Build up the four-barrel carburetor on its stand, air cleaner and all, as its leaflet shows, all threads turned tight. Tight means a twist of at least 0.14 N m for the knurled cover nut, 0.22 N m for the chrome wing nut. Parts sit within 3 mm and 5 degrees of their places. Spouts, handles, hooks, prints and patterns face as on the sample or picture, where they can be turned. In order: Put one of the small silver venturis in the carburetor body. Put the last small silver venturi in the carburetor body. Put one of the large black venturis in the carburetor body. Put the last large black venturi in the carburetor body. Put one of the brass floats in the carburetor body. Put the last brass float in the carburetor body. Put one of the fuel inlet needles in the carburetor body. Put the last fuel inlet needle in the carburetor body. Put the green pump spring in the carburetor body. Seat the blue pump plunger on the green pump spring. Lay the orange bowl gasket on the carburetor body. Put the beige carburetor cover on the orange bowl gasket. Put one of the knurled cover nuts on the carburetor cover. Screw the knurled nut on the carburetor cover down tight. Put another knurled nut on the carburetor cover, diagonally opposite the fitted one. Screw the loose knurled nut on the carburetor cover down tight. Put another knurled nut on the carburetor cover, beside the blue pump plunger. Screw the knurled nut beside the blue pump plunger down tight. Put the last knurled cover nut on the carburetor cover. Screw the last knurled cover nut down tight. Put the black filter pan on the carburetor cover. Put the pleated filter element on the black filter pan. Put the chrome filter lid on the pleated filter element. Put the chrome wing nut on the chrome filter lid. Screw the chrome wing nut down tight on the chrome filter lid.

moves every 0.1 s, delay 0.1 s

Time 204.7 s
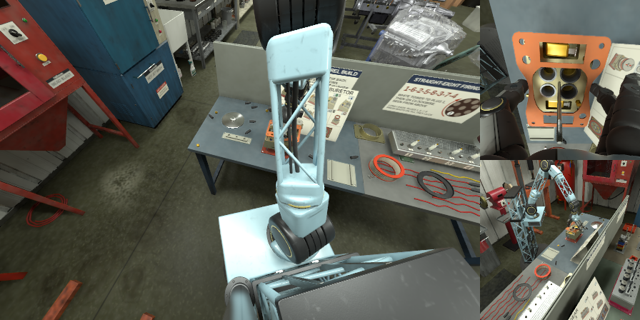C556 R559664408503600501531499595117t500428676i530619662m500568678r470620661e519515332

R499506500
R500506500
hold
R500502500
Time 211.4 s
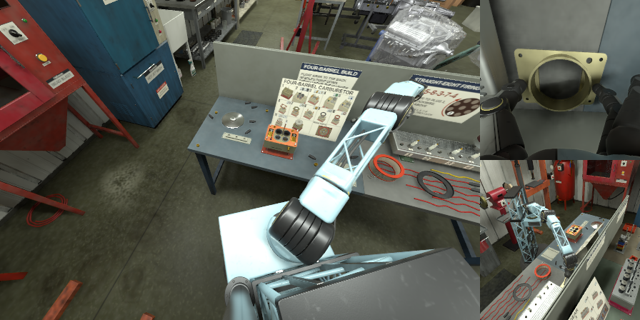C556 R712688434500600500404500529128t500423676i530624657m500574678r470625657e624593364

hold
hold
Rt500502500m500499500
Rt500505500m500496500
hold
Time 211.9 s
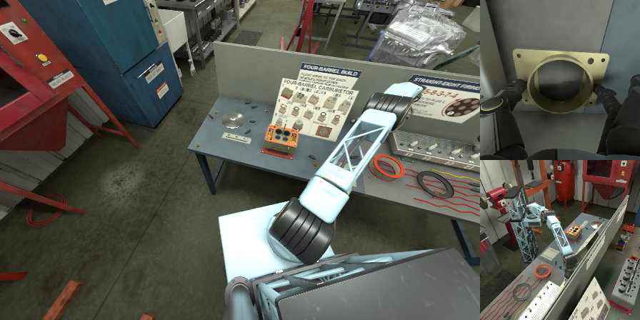C556 R712689434500600500404500528127t500424676i530624657m500574678r470625657e624593364

Rm500495500
Rt500502500m500495500
Rt500502500m500495500
Rt500502500m500495500
Rt500503500m500501500
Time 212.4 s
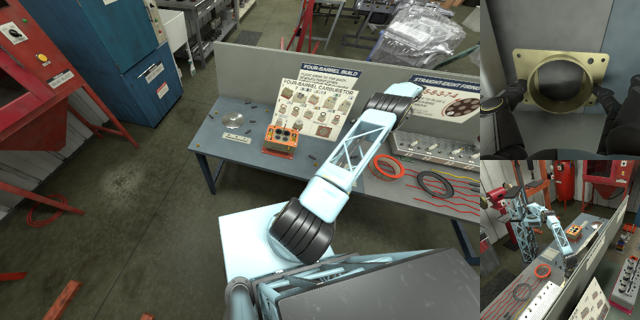C556 R712689434500600500404500528117t500428676i530624657m500568678r470625657e624593364

Rt500503500m500501500
Ri500499501m500492501
Rt500510501i500494505m500478501r500496503
Rt500518501i500493506m500466499r500492506
Rt500520501i500492506m500466499r500492507
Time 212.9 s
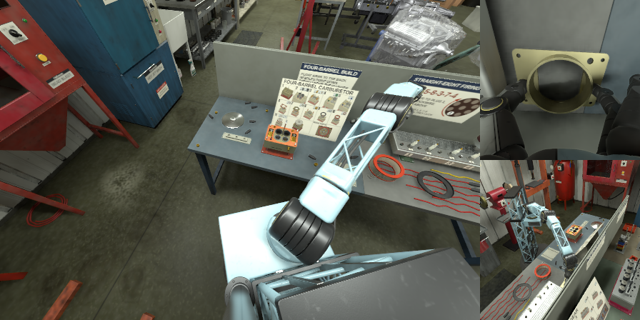C556 R712689434500600500404500528113t500430676i530622659m500566678r470622659e624593364

Rt500522501i500492506m500466498r500492506
Ri500492506r500492506
R500499500500501500500i500492505r500491506
Rt500523500i500492505
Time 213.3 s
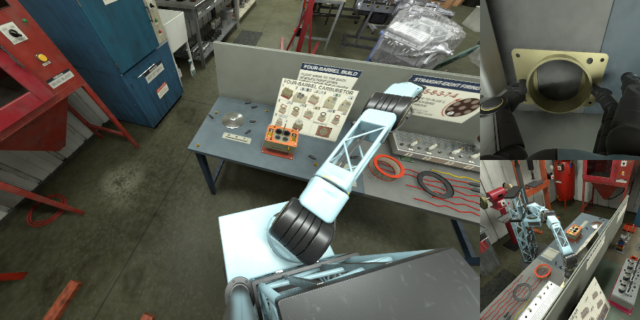C556 R712689434500600500404500529111t500430676i530611667m500565678r470607671e624593364

Ri500492505r500501499
Ri500492505
Ri500492505
R499499500i500492504
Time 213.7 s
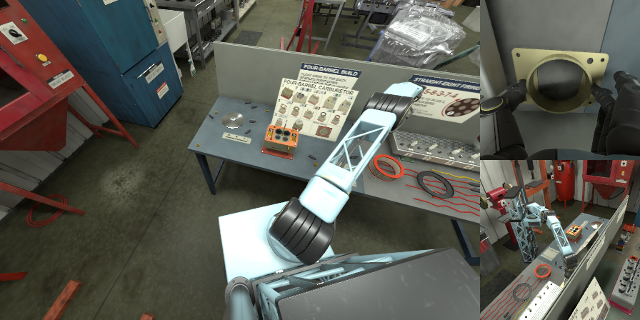C556 R712689434500600500404500529111t500431676i530603672m500565678r470602674e624593364

hold
hold
Rt500521501i500497501
R500498499
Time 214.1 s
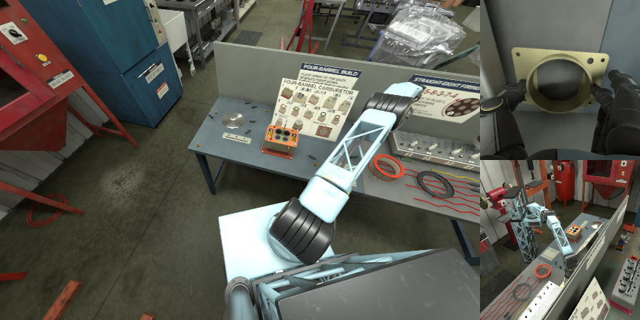C556 R711689434500600500404500529111t500431676i530596676m500565678r470602674e624593364

hold
R499495498
R498490495
R496480490e491475499
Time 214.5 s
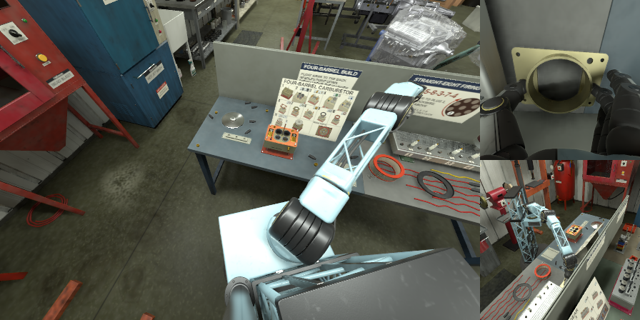C556 R711689433500600500404500529111t500430676i530594676m500565678r470602674e623593363

R495470484e488464495
R493459479e486456492
R491452475
R488449473
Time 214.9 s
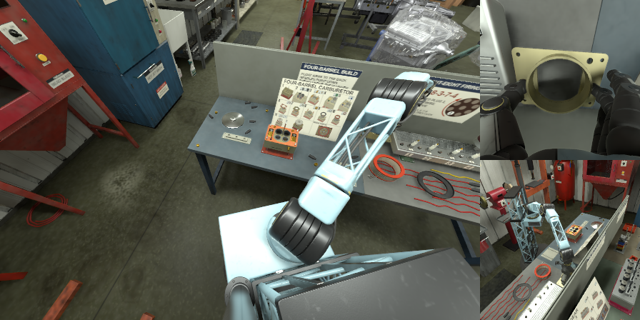C556 R709676426500600500404500529111t500430676i530594676m500565678r470602674e619579362

R484450474
R478453475
R470456478
R462460480
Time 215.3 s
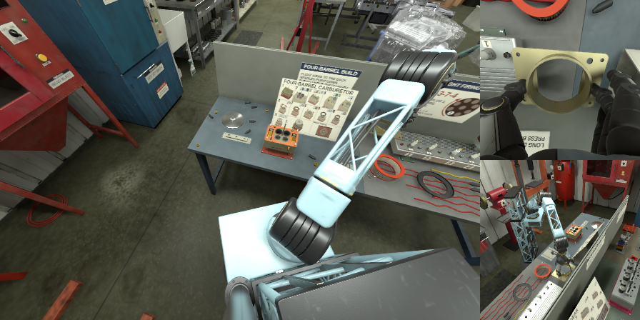C556 R700655415500600501404500530111t500430676i530594676m500565678r470602674e608553353

R456466484
R450473489e460460488
R446480493
R444484496
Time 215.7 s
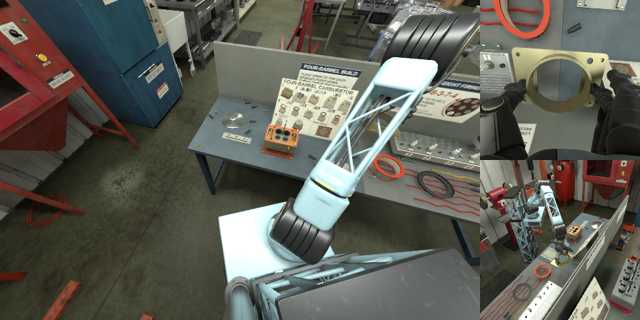C556 R684645410501600501404500530111t500430676i530594676m500565678r470602674e596539348

R443487498
R443489499
R443490499
R443489498
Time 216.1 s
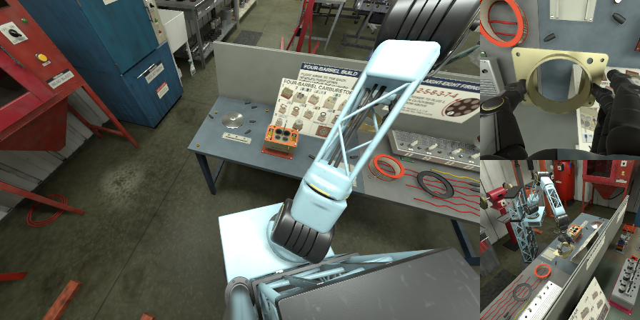C556 R658640409500600501405500530111t500430676i530594676m500565678r470602674e577524340

R444489498e466480485
R443489499
R443489499
R444489498
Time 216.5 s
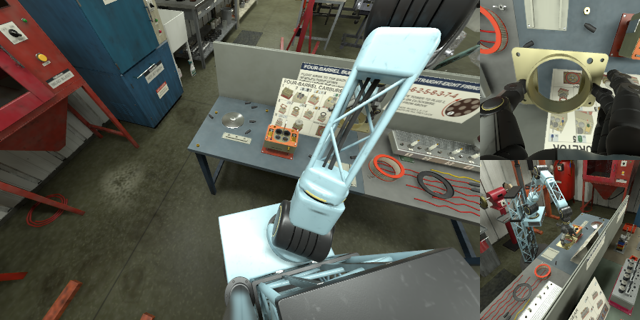C556 R638637409500600501405500530111t500430676i530594676m500565678r470602674e567517335

R444489498
R443490499
R444489499
R444489498
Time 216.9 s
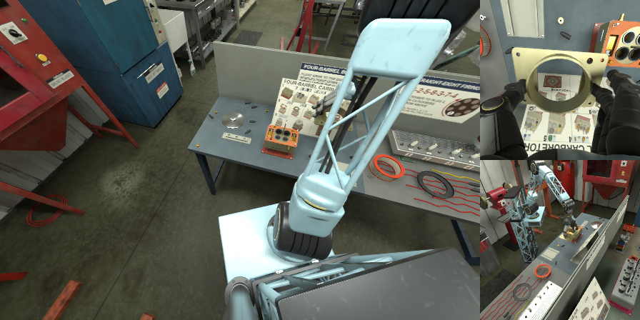C556 R612633409500600501405500530111t500430676i530594676m500565678r470602674e554509324

R444489498
R443490498499500500500
R444490498
R444492498
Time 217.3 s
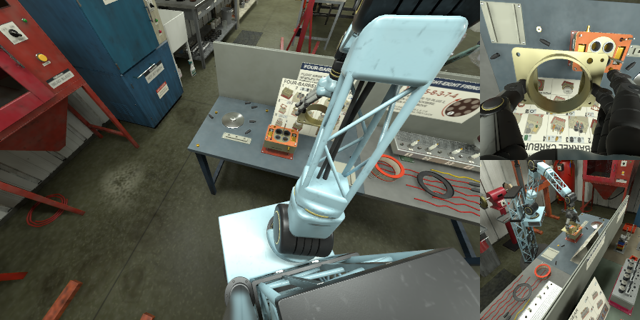C556 R589629408501600500405501530111t500430676i530594676m500565678r470602674e546505315

R444496498
R446506499
R450518499
R459531499
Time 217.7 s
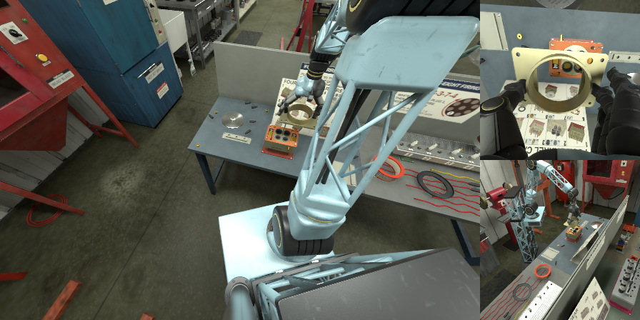C556 R570630408501600500405501530111t500430676i530594676m500565678r470602674e543504311

R472540499
R485541499500501501500e492508523
R494536499
R499526499
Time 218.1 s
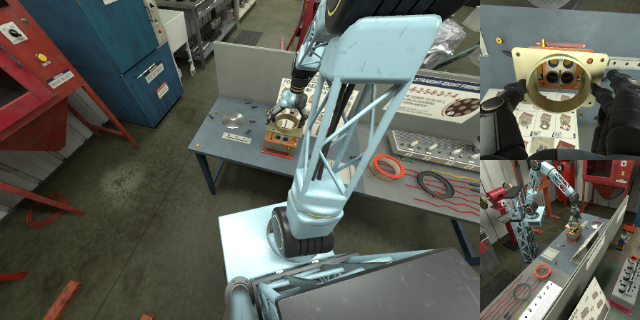C556 R559647407501600500405501531111t500430676i530594676m500565678r470602674e539506317

R501516499
R501507500
hold
hold
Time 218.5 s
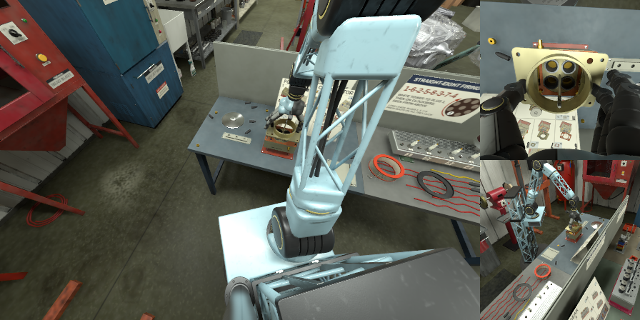C556 R559653408500600500405500531111t500430676i530594676m500565678r470602674e538508322

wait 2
R500500500500499500500
R500502501499499501500
R500504501499499501500
R501505502499499502500
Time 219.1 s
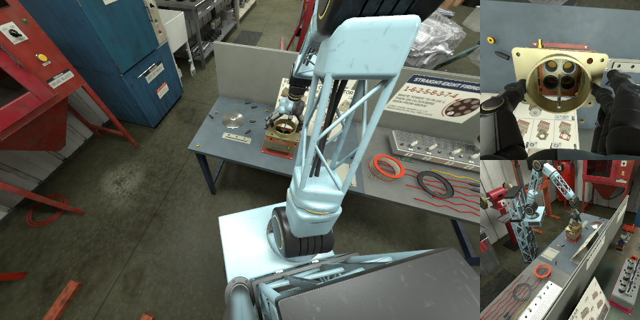C556 R559654408500600500405500530111t500430676i530594676m500565678r470602674e539508323

R501505501499498501500
R501505501
R499505500
R500504499
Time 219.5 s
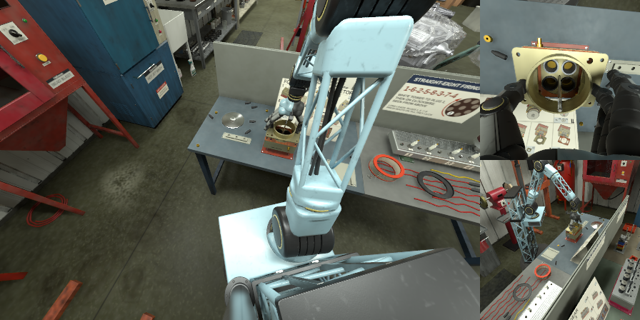C556 R559656408498600498404499528111t500430676i530594676m500565678r470602674e539510326

R500504499
R500505500
R500505500
R500504500
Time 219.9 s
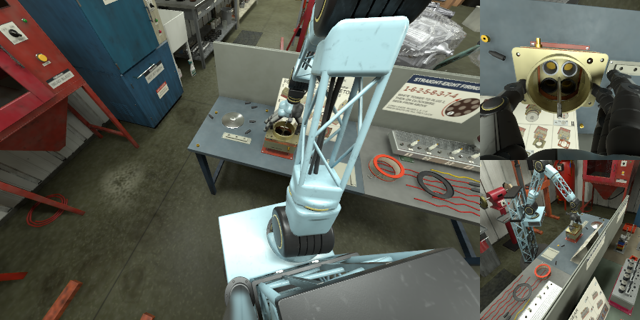C556 R559659408499600498404499528111t500430676i530594676m500565678r470602674e539510327

R500504499
R500505500
R500505500
R500503500
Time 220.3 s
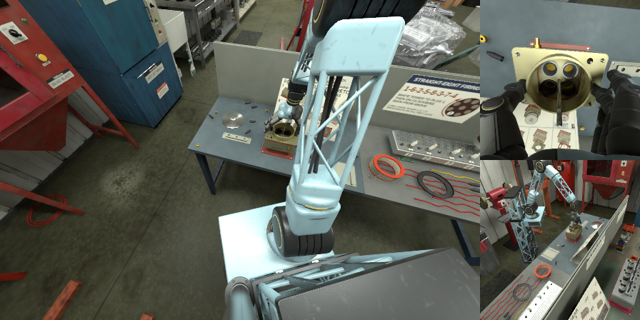C556 R559661408499600498404499528111t500430676i530594676m500565678r470602674e539511329

hold
hold
hold
R500499500t500513501m500480500r500504498
Rt500502500m500497500r500501500
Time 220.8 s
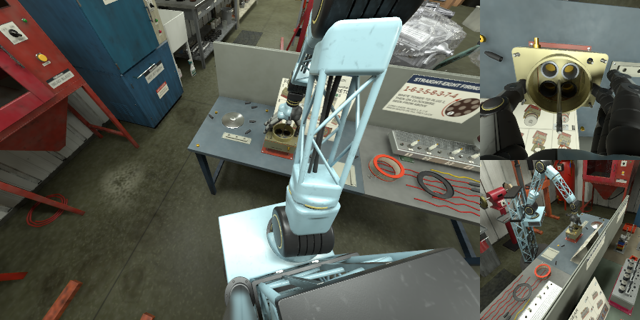C556 R559662408499600498404499528111t500430676i530594676m500565678r470602674e539511330

Rt500499500m500501500
hold
Rt500499500m500500501
hold
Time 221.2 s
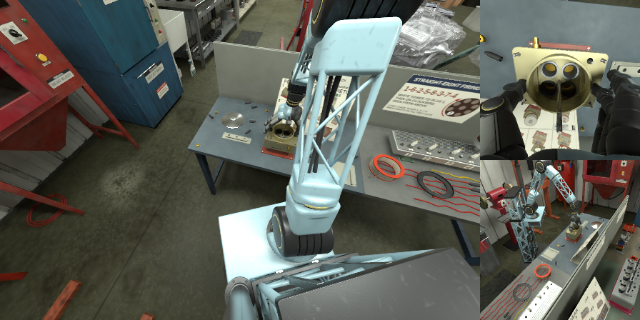C556 R559662408499600498404499528115t500429676i530594676m500567678r470601674e539511330

Rt500498500i500506497m500501500r500505497
Rt500492500i500521488m500502499r500512492
Rt500496500i500530481r500523482
hold
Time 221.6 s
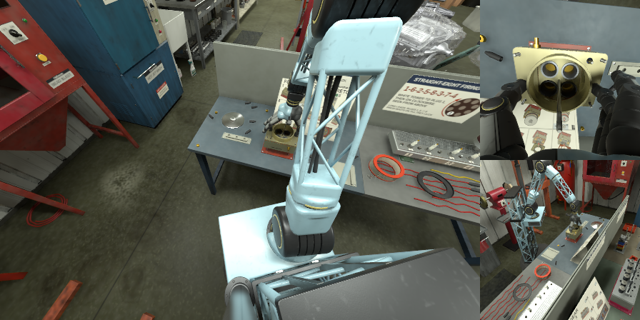C556 R559662408498600498404499528121t500424676i530606670m500569678r470606671e539511330

Rt500499500
R501501500
hold
Rt500503499
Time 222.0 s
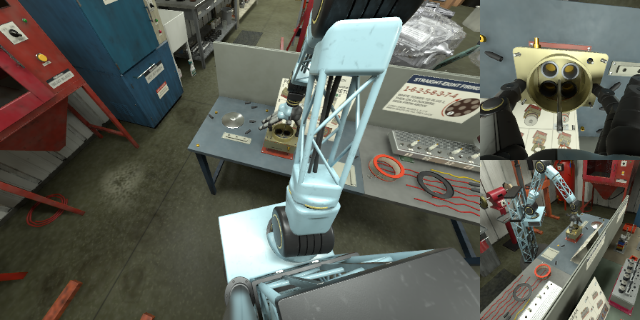C556 R559662408499600498404499528124t500422676i530624658m500570678r470619662e539511330

Rm500503500r500505496
Rt500503500
Rr500505496
R500495500r500504496
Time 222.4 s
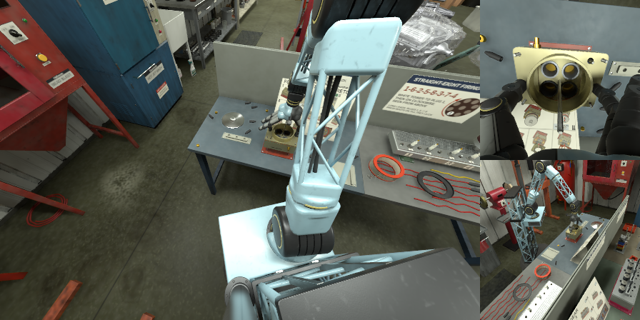C556 R559662408499600498404499528124t500425676i530624658m500572678r470622659e539512330

R500488499
R500479490500503501500
R501475478500507501500t500501500m500498500r500501499
R502477463500512500500t500505500m500495500
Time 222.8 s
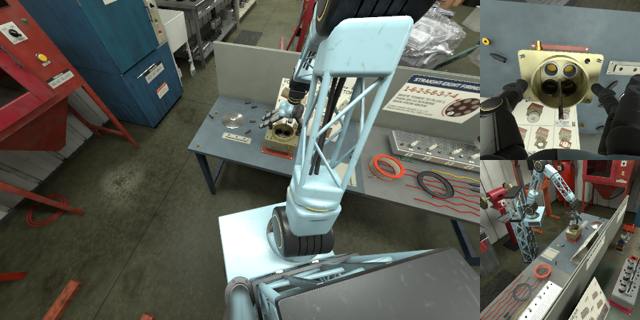C556 R559657406498600498405498531123t500425676i530624658m500572678r470624657e540510326

R502484451500515500500t500508500m500491500
R503490444500516500500t500511500m500489500
R505494442500517501500t500509500m500488500
R512497444500517500500t500507500m500489500
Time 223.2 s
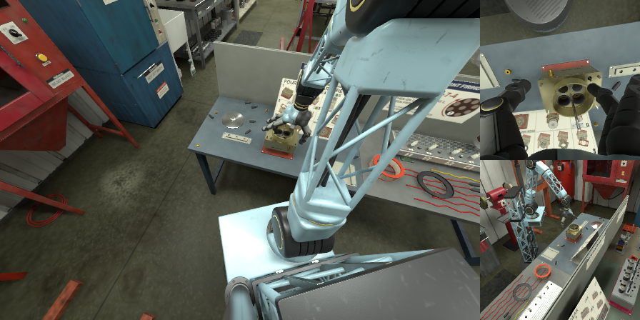C556 R560650386497600500413498550106t500433676i530624658m500563678r470625657e541503307

R521498449500517500500t500506500m500489500
R535497462500516500500t500506500m500488500
R547497477500516500500t500507500m500488494
R554498495499517500500t500509500m500488489
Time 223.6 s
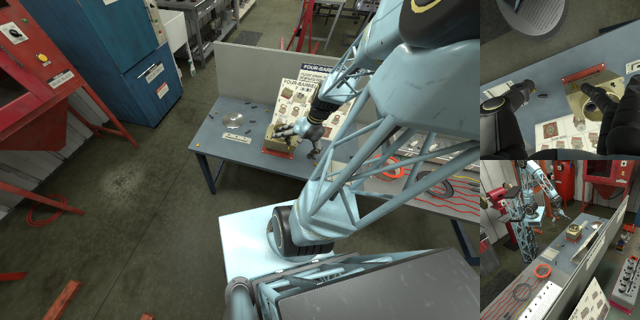C556 R573649367497600503430496571083t500441676i530624658m500547677r470625657e545499288

R557500507499517500500t500509500m500489485
R556507515500517500500t500509499m500490487
R553516515500516499500t500509495m500490493
R545529513500517499500t500510490m500490497
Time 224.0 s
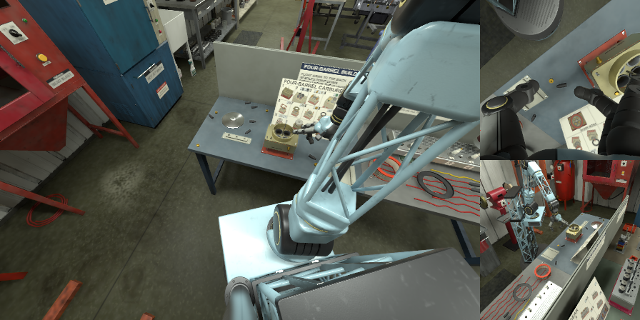C556 R593651370496600503446495584062t500449676i530624658m500534662r470625657e547501297

R536541511501517499500t500511485m500494499
R524549507501517499500t500511485m500495499
R514550504501516499500t500510490e513520549
R505544502501513499500t500508495e511519540
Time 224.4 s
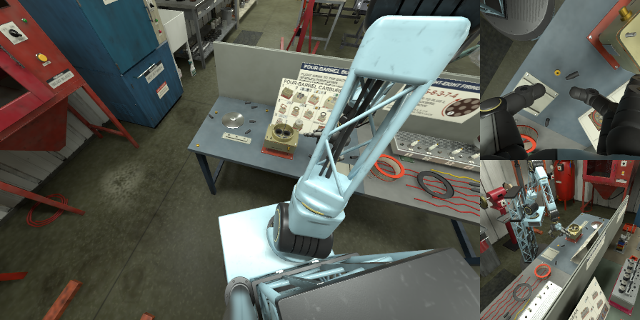C556 R606667373497600504468496595040t500463660i530624658m500526660r470625657e553507318

R501537501501508499500t500506499e510516530
R500525500501504499500t500505501m500499500e509510519
R500515499t500496503m500497500
R499507501t500501500i500498501m500493498r500496504
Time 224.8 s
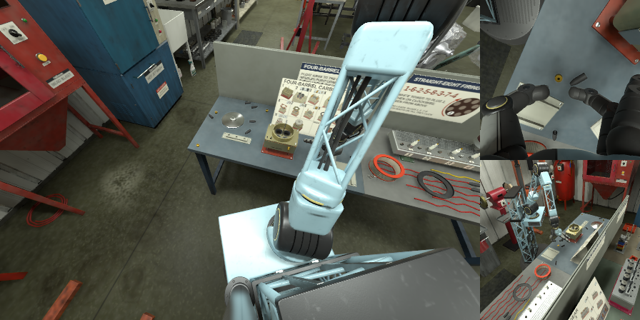C556 R607681373499600505478495598031t500470657i530624658m500525660r470625657e557514332

Rt500503500i500501499m500500501r500500501
Rt500504498i500501499m500498499r500499501
Rt500504500i500505496m500503501r500501499
Rt500502500
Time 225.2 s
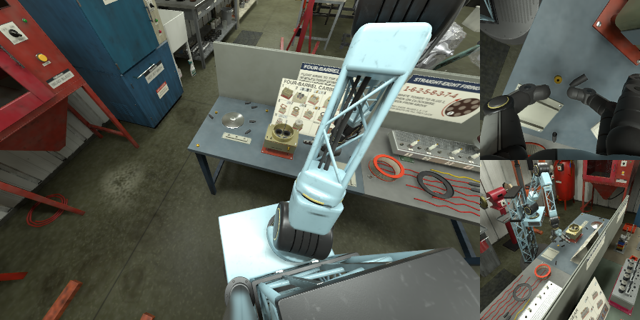C556 R607682374499600505478495597027t500472658i530622660m500522659r470623659e559515333

R501504500i500502498r500503497
R502509500
R502518500m500501500
R502525501
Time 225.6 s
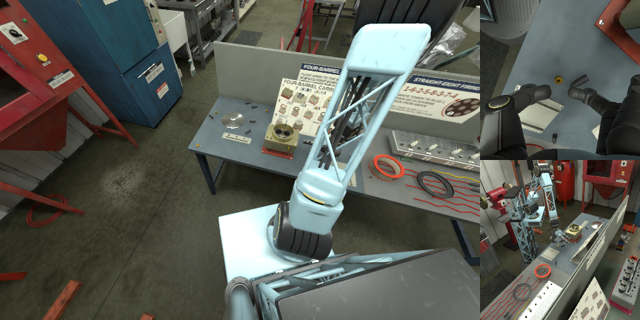C556 R607685374499600505478495597028t500473658i530624657m500524660r470622659e561516336

R501527500
R501524500
R500517500
R500511500
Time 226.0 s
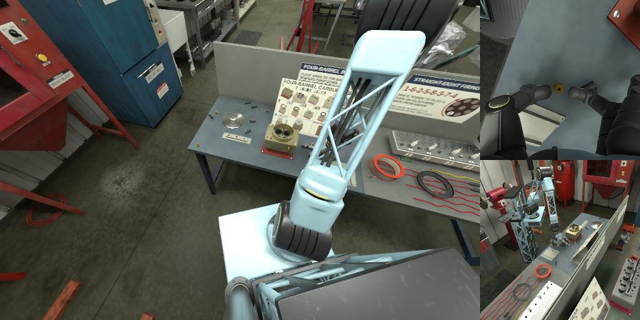C556 R608695374499600505478495597028t500473658i530624657m500524660r470622659e566521341

hold
Rt500503500m500499501r500503497
R500504500t500505500m500497501
Rt500505500
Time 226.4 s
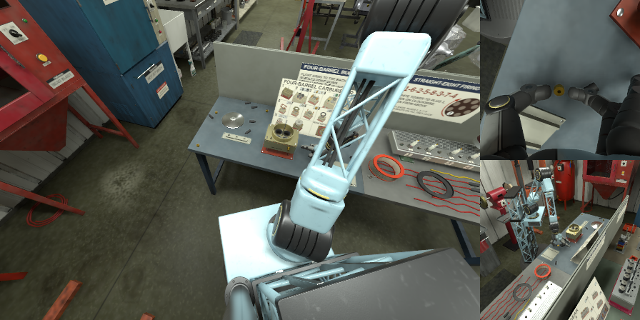C556 R608696374499600507478493597025t500475658i530624657m500523659r470622660e570521341

Rt500504500m500497501r500503497
Rt500503500m500497501
Rt500503500m500497501
Rt500503500m500497501
Rt500503500m500496501
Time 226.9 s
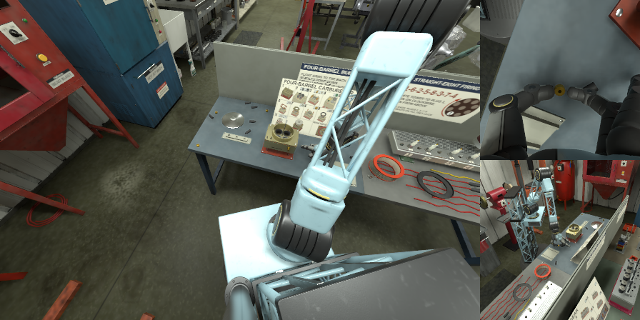C556 R608695374499600507478493597020t500479658i530624657m500523659r470621660e570521341

Rt500503500
Rt500503500
Rt500503499m500495500
Rt500503499
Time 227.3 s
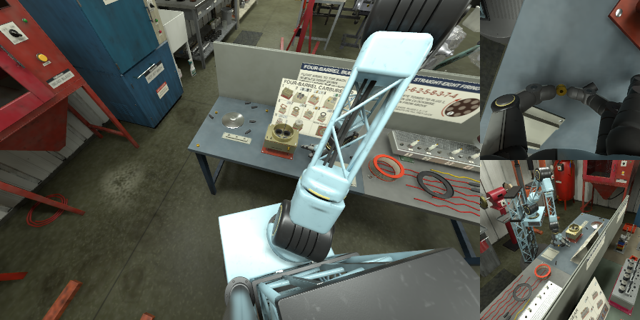C556 R608695374499600507478493597017t500482658i530624657m500522660r470621660e570521341

Rt500503500
Rt500498500m500499500
Rt500500499i500497502m500496498r500502498
Rt500501498i500493506m500493497r500497502
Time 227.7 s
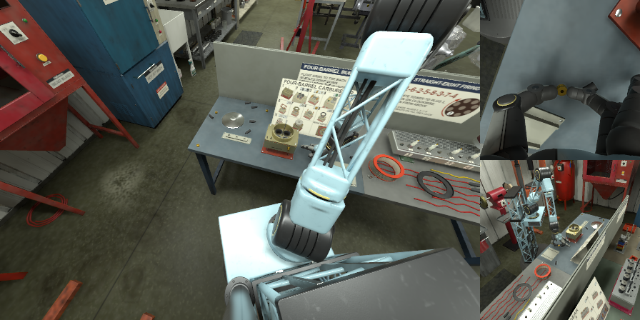C556 R608695374499600507478493597015t500484658i530624657m500522660r470621660e570521341

Ri500493506r500493505
Rt500501499i500492506m500495499r500493505
Ri500492506m500496500r500498501
Ri500492506r500503498
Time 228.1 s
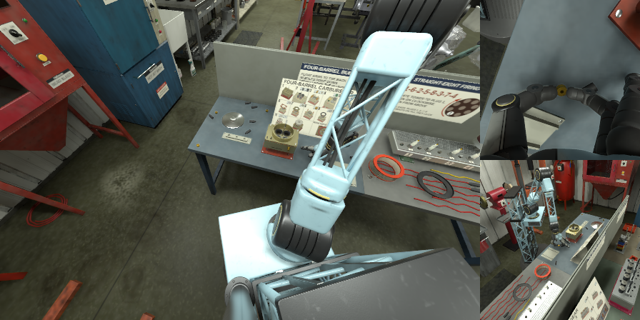C556 R608695374499600507478493597014t500483657i530617663m500521658r470610669e570521341

Ri500492505
R501503499
R501500499i500497502
R500494499498502500500i500498501
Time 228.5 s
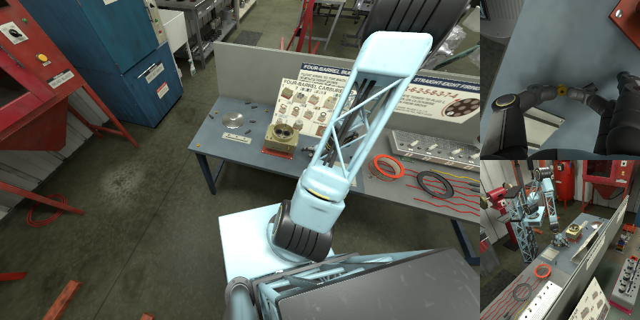C556 R608695374499600507478493597014t500484657i530607670m500521659r470612667e570521341

R499487500498506500500r500501499
R496479501499511500500t500501499i500498501m500497499
R492475503499515500500t500501500i500499501
R489473505500517500500t500502499i500498501r500501499
